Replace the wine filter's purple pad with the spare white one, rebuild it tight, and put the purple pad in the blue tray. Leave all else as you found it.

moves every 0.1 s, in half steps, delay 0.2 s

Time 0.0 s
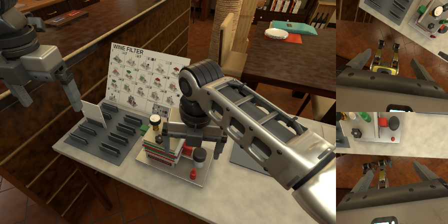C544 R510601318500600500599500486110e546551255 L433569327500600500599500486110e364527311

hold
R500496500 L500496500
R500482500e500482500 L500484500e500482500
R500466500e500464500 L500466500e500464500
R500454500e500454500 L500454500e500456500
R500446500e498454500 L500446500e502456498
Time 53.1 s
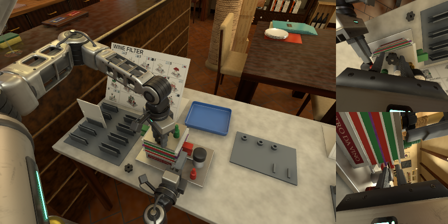C544 R510641343541500591500400500021e488633221 L488630350500600500462500592040e427562385

L500500500500602498500
L500500500500562500500
L500500500500522500500
L500500500
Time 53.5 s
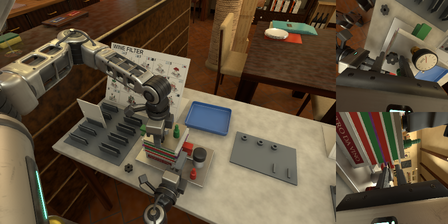C544 R510641343541500591500400500021e488633221 L488630350500600500528500596040e427562385

L500500500500500500460
hold
hold
hold
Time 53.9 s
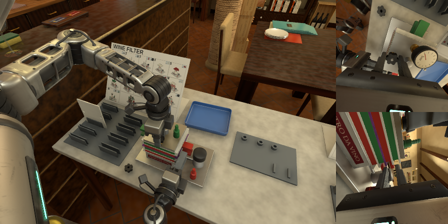C544 R510641343541500591500400500021e488633221 L488630350500600500530500595031e427562385

L500500500500492500500
L500500500500454500500
L500500500500412500500e502496500
L500500500500394500500
L500500500500392500500
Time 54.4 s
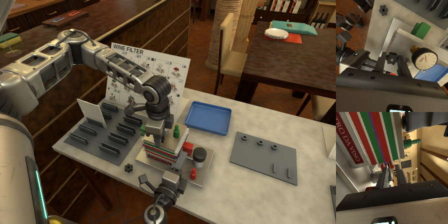C544 R510641343541500591500400500021e488633221 L488630350500600500507500600031e427562385

L500500500500392500500
L500500498500390500500
L500500498500390500500e500502500
L500500498500390500500
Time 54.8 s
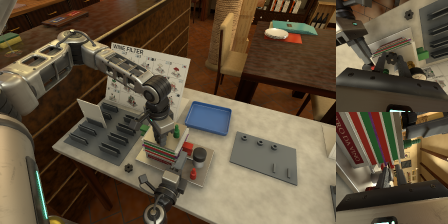C544 R510641343541500591500400500021e488633221 L488630350500600500432500573031e426563385

L500500498500390500500
L500500498500392500500
L500500498500392500500e500502500
L500500498500390500500
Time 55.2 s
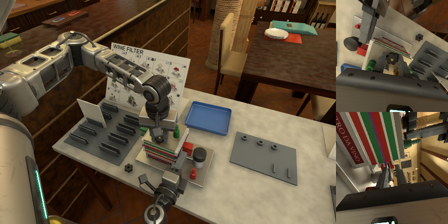C544 R510641343541500591500400500021e488633221 L488630350500600500400500499031e426564385

L500500498500390500500
L500500498500392500500e500504500
L500500498500392500500
L500500498500390500500
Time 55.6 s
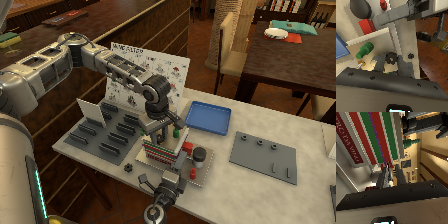C544 R510641343541500591500400500021e488633221 L488630350500600500432500426031e426565385

L502500500500390500500e500502500
L502500500500390500500
L502500500500390500500
L500500500500390500500
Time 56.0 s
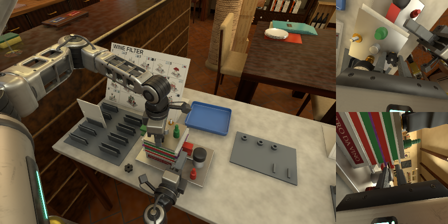C544 R510641343541500591500400500021e488633221 L488630350500600500508500400031e426566385

L500500500500392500500e500500500
L500500500500392500500
L500500500500390500500
L500500500500390500500
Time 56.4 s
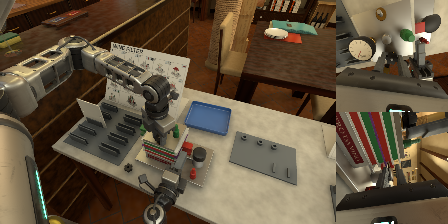C544 R510641343541500591500400500021e488633221 L488630350500600500578500437031e426566385

L500500500500390500500e500502500
L500500500500390500500
L500500500500390500500
L500500500500398500500
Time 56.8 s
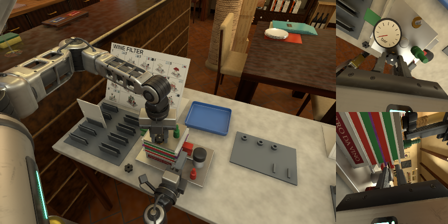C544 R510641343541500591500400500021e488633221 L488630350500600500599500515031e425568385

L500500500500436500500
hold
hold
hold
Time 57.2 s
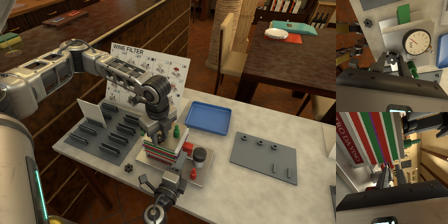C544 R510641343541500591500400500021e488633221 L488630350500600500574500568031e425569385

L500500500500500500510
L500500500500500500509
hold
hold
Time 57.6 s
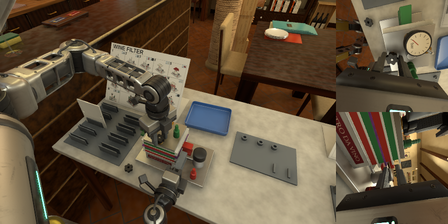C544 R510641343541500591500400500021e488633221 L488630350500600500573500568041e425569385

L500500500500524500500
L500500500500568500500e504490500
L500500500500600500500
L500498500500608500500
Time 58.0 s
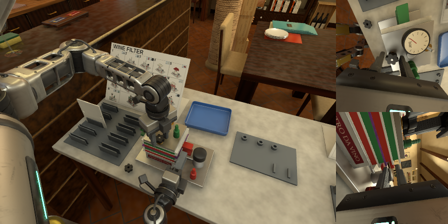C544 R510641343541500591500400500021e488633221 L488630350500600500587500549040e425568385

L500500500500608500500
L500500500500610500500e502492500
L500500500500610500500
L500500500500608500500
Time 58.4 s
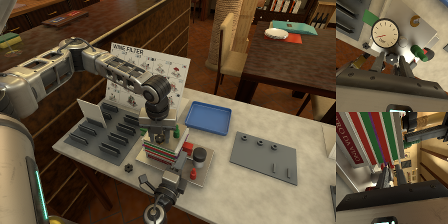C544 R510641343541500591500400500021e488633221 L488630350500600500595500470040e426567385

L500502500500608502500
L500500500500610502500e506488500
L500500500500610500500
L500498500500610500500
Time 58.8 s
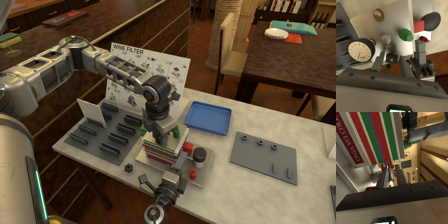C544 R510641343541500591500400500021e488633221 L488630350500600500543500410040e426566385

L498500500500608500500
L500500500500608500500
L500500500500610500500e502492500
L500500500500610500500
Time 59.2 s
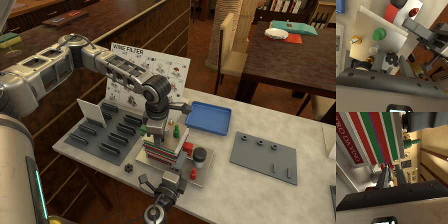C544 R510641343541500591500400500021e488633221 L488630350500600500463500407040e426565385

L500500500500608500500
L500500500500608500500
L500500500500610500500e502492500
L500500500500610500500
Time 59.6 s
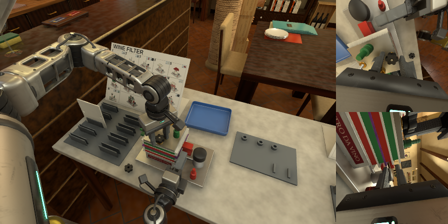C544 R510641343541500591500400500021e488633221 L488630350500600500407500464040e426564385

L500500500500610500500
L500500500500608500500
L500500500500608500500e502492500
L500500500500610500500
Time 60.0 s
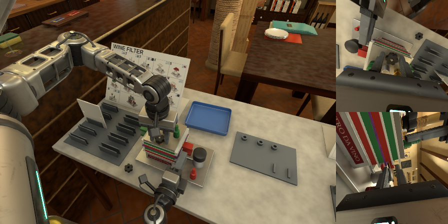C544 R510641343541500591500400500021e488633221 L488630350500600500410500544040e426563385

L502500500500610500500
L500500500500608500500
L500500502500608500500e502492500
L500500502500610500500
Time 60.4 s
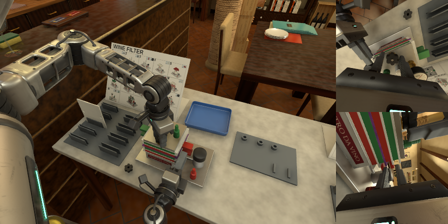C544 R510641343541500591500400500021e488633221 L488630350500600500471500596040e427562385

L500500500500586500500
L500500498498540500500
L500500500498510500500
hold
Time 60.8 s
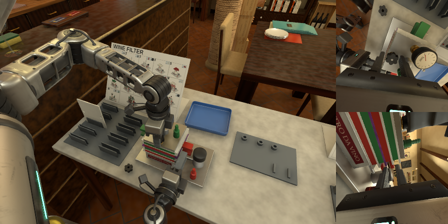C544 R510641343541500591500400500021e488633221 L488630350500600500529500596040e427561385

L500500500500500500460
hold
hold
hold
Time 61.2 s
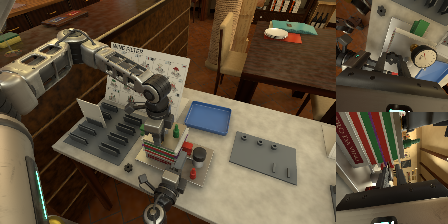C544 R510641343541500591500400500021e488633221 L488630350500600500530500595029e427561385

L500500500500474500500
L500500500500430500500
L500500500500402500500e500500500
L500500500500392500500
L500500500500390500500
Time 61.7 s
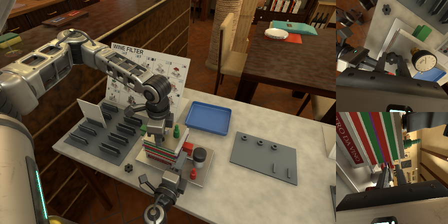C544 R510641343541500591500400500021e488633221 L488630350500600500497500600029e427562385

L500500500500390500500
L500500498500392500500e500502500
L500500498500392502500
L500500498500390502500
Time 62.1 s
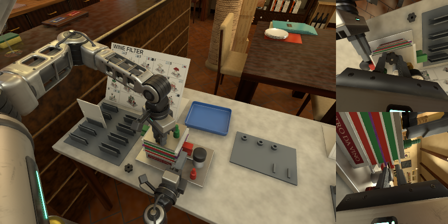C544 R510641343541500591500400500021e488633221 L488630350500600500424501566029e426563385

L500500498500390502500e502500500
L500500498500392502500
L500500498500392502500
L500500498500390502500
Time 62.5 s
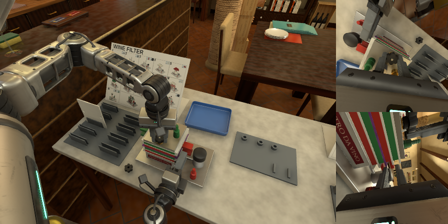C544 R510641343541500591500400500021e488633221 L488630350500600500401500490029e426563385

L500500498500390502500e502502500
L500498498500390502500
L500498498500390502500
L502498498498390500500
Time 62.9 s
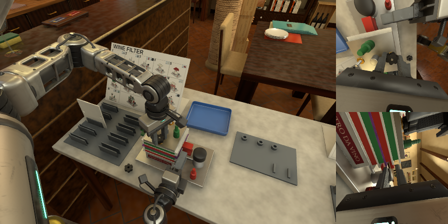C544 R510641343541500591500400500021e488633221 L488630350500600500440500420029e426564385

L502498498498392500500e500502500
L502498500498392500500
L502498500500390500500
L502498500500390500500e500504500
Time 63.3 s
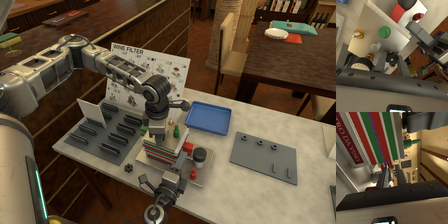C544 R510641343541500591500400500021e488633221 L488630350500600500517500402029e426565385

L502498500500390500500
L502498500500390500500
L500498500500390500500e498504500
L500498500500390500500
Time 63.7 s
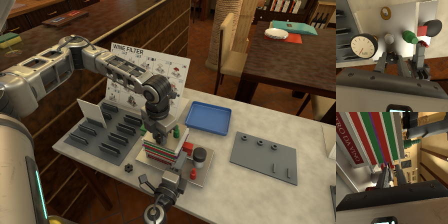C544 R510641343541500591500400500021e488633221 L488630350500600500584500446029e426567385

L500498500500390500500
L500498500500392500500e500500500
L500498500500392500500
L500498500500414500500
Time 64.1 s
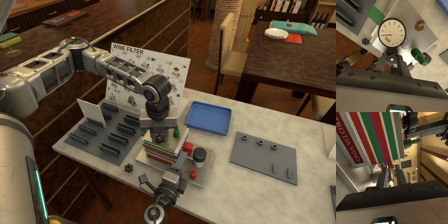C544 R510641343541500591500400500021e488633221 L488630350500600500597500525029e426568385

L500498500500458500500
hold
hold
hold
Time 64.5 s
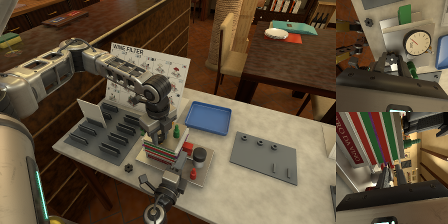C544 R510641343541500591500400500021e488634221 L488630350500600499573501568029e425568385

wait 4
L500498500502500500510
hold
L498498500500500500500
hold
L500500500500524500500
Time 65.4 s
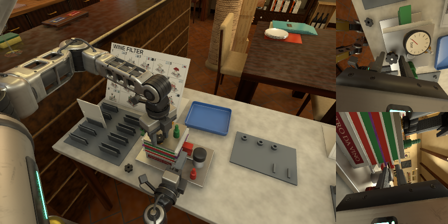C544 R510641343541500591500400500021e488633221 L488629350500600500573500568039e425568385

L500500498500566500500
L500500500500596500500
L500500500500606500500e498490502
L500500500500608500500
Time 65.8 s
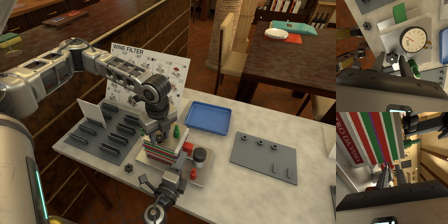C544 R510641343541500591500400500021e488634221 L488629350500600500591500541039e425568385

L500500500500608500500
L500500500500606500500
L500500500500606500500e504488500
L500500500500608500500
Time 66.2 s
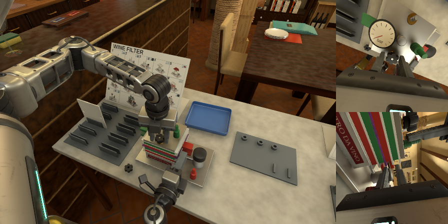C544 R510641343541500591500400500021e488633221 L488629350500600500593500462039e425567385

L500500500500608500500
L500500500500606500500
L500500500500606500500
L500500500500606500500e502492500
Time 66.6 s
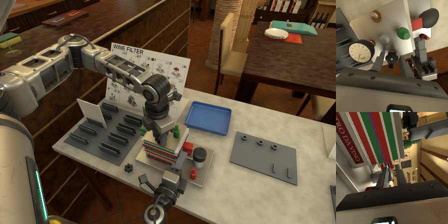C544 R510641343541500591500400500021e488633221 L488629350500600500537500407039e426565385

L500500500500606500500
L500500500500608500500
L500500500500608500500
L500500500500606500500e502492500
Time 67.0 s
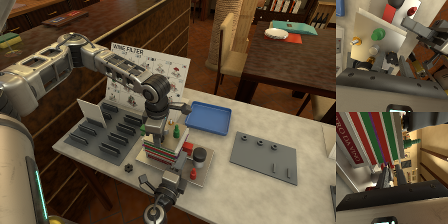C544 R510641343541500591500400500021e488633221 L488629350500600500459500409039e426564385

L500500500500606500500
L500500500500608500500
L500500500500608500500
L500500500500606500500e502494500
